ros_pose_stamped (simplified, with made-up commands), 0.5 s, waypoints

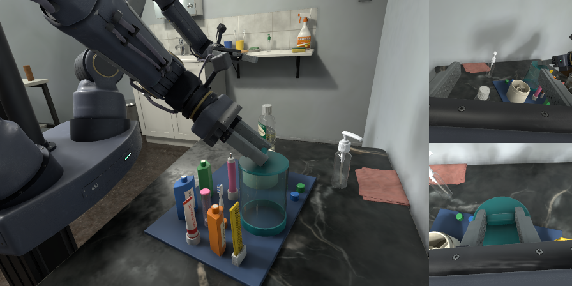R 518 -55 163, 78 -10 -62, -13 -99 0, 39. L 443 392 278, 67 -74 -7, -72 -67 20, 110. Base. Camera 526 -466 365, -20 89 -41, 98 18 -8
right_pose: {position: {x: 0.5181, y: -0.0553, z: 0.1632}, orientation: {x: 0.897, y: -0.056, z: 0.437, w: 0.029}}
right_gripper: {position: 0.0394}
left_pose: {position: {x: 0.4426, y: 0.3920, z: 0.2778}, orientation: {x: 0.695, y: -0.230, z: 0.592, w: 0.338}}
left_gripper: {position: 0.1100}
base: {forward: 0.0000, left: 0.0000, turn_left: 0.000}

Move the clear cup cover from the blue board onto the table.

right_pose: {position: {x: 0.5433, y: -0.0811, z: 0.2132}, orientation: {x: 0.895, y: -0.056, z: 0.441, w: 0.027}}
right_gripper: {position: 0.0279}
left_pose: {position: {x: 0.4431, y: 0.3912, z: 0.2772}, orientation: {x: 0.694, y: -0.230, z: 0.592, w: 0.338}}
base: {forward: -0.0002, left: -0.0002, turn_left: 0.000}
